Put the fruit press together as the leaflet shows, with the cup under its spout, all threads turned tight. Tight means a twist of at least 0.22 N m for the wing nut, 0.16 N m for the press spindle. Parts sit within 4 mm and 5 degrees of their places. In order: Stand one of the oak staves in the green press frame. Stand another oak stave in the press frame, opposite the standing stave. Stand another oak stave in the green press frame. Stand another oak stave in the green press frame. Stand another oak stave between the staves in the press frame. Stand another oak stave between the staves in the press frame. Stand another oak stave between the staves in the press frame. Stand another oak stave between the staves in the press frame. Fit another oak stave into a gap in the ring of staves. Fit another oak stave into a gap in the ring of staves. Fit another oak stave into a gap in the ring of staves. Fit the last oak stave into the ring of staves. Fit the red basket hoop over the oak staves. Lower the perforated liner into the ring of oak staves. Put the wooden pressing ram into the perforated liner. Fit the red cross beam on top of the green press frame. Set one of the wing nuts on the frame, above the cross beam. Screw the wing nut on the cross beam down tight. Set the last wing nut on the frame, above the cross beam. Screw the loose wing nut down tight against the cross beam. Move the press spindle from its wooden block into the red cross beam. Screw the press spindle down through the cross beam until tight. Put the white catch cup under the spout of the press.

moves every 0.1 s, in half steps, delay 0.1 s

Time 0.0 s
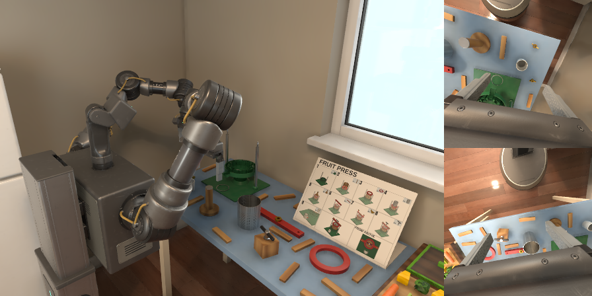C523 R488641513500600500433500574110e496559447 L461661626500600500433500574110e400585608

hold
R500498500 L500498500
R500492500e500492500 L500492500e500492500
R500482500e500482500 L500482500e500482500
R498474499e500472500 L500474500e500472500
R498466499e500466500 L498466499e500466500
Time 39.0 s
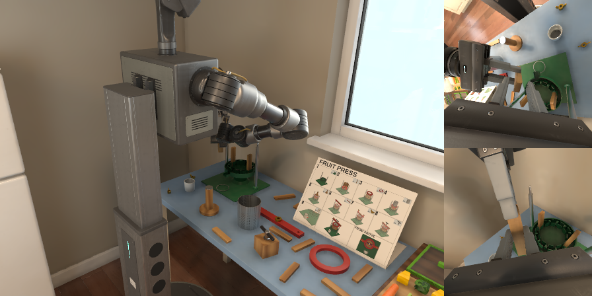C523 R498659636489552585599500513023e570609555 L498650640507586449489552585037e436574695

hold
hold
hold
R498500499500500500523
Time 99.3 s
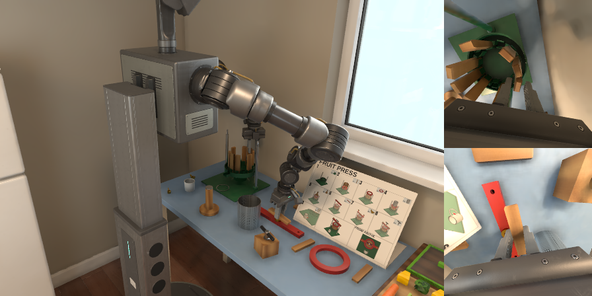C523 R561708552489599512425499434023e586602496 L541682657500600500598500519027e489578657

R486422591531498527500e512474500 L502412480488530489500
R486420591532500528500e510476503 L504398465484548479500
R485418593532500528500 L508384447482562471503
R487420590531500527500 L511390421481570466500
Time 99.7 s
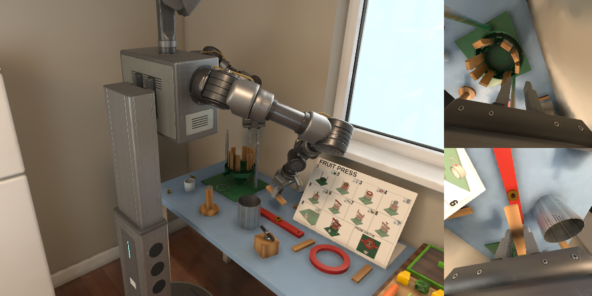C523 R559691572469589534425499433023e588596496 L542662652509599491599490495027e481559668

R489418591531498527500 L514404395483572462507
R489418591532498528500 L515426377487570458500
R492418590532498528500 L518444369490566457500
R492426581529500526500 L514464392491554463500
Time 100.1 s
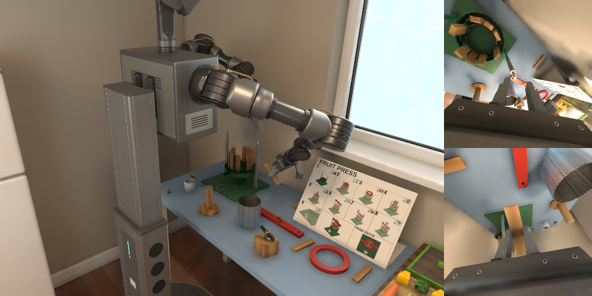C523 R556674591453572551426500432023e589596499 L545644631526592473580463452034e475551673

R492432574525500524500 L513478417495540469500
R493444561521500519500 L511498444498522480500
R495458545515500513500 L510514462498510492503
R497476526509500508500 L508514479
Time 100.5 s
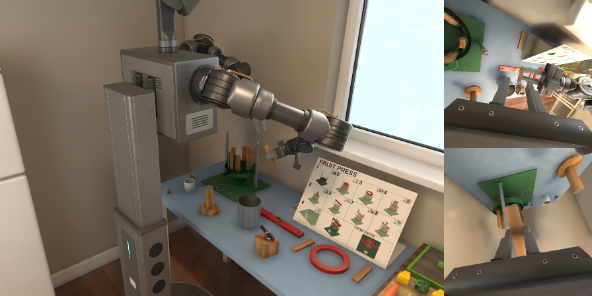C523 R555661605443555561427500432023e588598504 L547641615535586463558449437034e477554672

hold
hold
hold
hold
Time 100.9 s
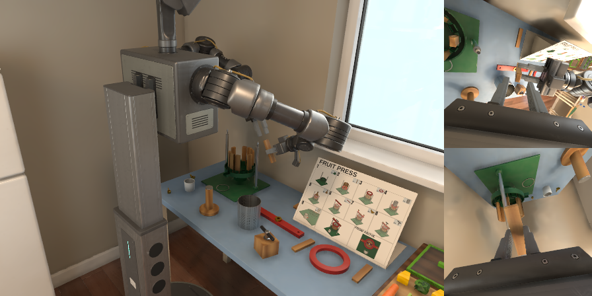C523 R555659607442551563427500432023e588598504 L548642613535586462558449436037e477555672

hold
L500500500
hold
hold
L508518491500498500500
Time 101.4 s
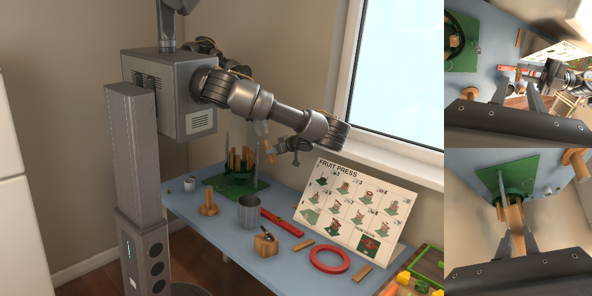C523 R555659607442552563427500432023e588598504 L548642614535586462558449437037e477555672

L514534483
L519544479
L519538483
L511524488
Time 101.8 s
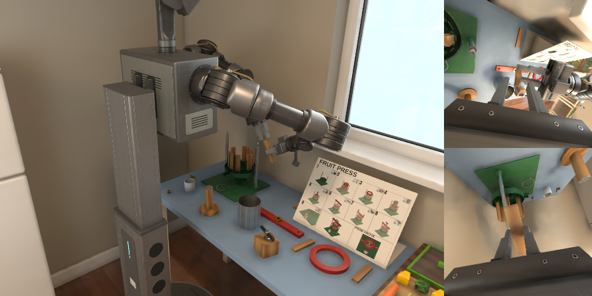C523 R555659607442552563427500432023e588598504 L551647611535586462558449437037e480559669

hold
L497500501
L497500501500500500463
hold
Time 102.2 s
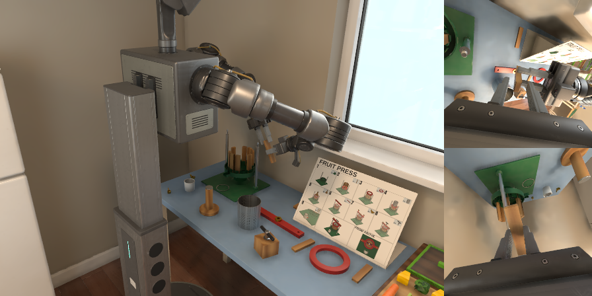C523 R555659607442552563427500432023e588598504 L552650610535586462558449437037e482562668

hold
hold
hold
hold
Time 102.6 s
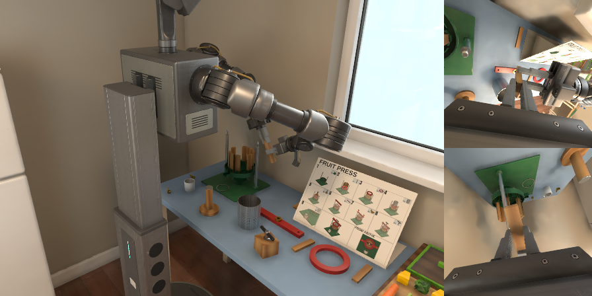C523 R555659607442552563427500432023e588598504 L552651610535586462558449437011e482562667

R498500499500500500523
hold
R500500500
hold
hold
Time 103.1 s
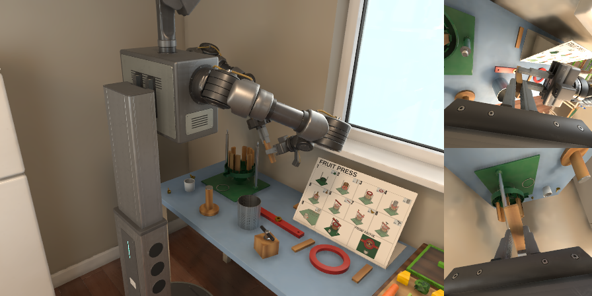C523 R555659607442552563426500432023e588598504 L552651610535586462558449437011e482562667

hold
hold
hold
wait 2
R514488483 L488492509
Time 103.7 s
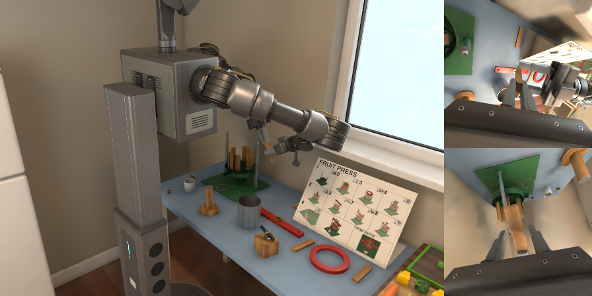C523 R555659607442552563427500432046e588598504 L552650610535586462558449437011e482562667

R530480464501500498500 L474484517500498500500
R538488450501496491500 L468482519497490505500
R535508444501490482500e507468467 L468488512496480511500
R539526432502486473500 L454490512492466521500e481482517
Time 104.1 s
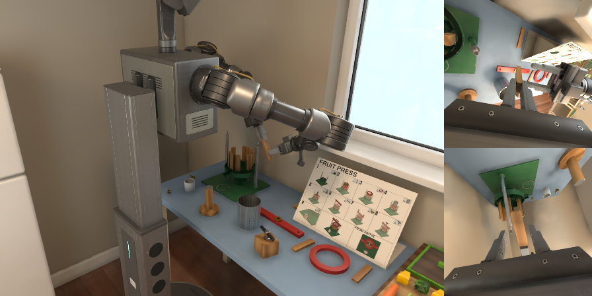C523 R560657600443554562428503431046e589593497 L548648612535586463562449440011e478560672

R548538421502482469500 L434486515491454527500
R555550405500478463500 L414482522489442531500
R560552396501474459500 L404478523490436533500
R561554390501472459500 L400480525490434533500
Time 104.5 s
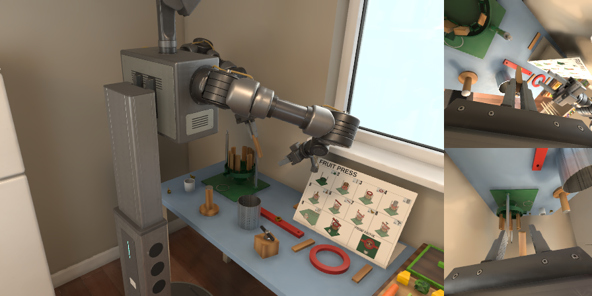C523 R570666583449565556440519422046e590588489 L534645616530590468586460469011e470556678

R564554389499468458500 L405480528490432533500e461470524
R564556389498468460500 L417484533493430533500
R567556391497466461503e498478476 L431486539494428531500
R567558388496466463500e497482477 L446492545495428529500
